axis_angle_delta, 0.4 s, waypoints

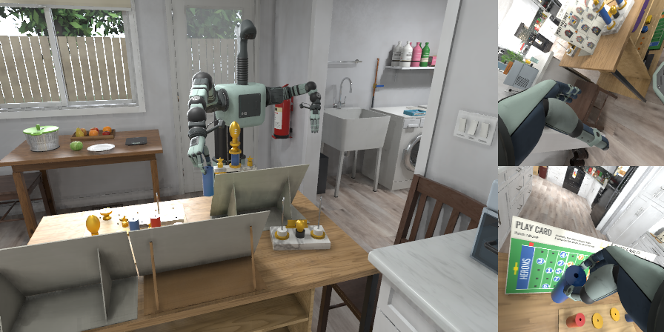R 660 -528 1116, 27 23 -94, 64 -76 0, 19, tips 13 17 104, 13 59 105, 5 37 53, -8 36 46. L 217 400 1048, 1 1 -100, -77 64 0, 81, tips 13 10 103, 18 -89 104, 3 -90 105, -11 -90 102. Base. Camera 1601 -976 1507, -78 52 -34, 55 84 1

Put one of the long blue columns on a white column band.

right position: 0.0 -0.3 -0.1; rotation: 0.72 -0.43 -0.55 0.2; gripper: 0.4; thumb: 0.1 1.6 -0.3; index: 0.2 -1.5 -0.4; middle: 0.0 0.0 0.0; ring: 0.0 0.0 0.0
left position: 0.0 -0.2 0.1; rotation: 0.97 0.25 0.03 0.1
base: 0.3 0.7 0.6
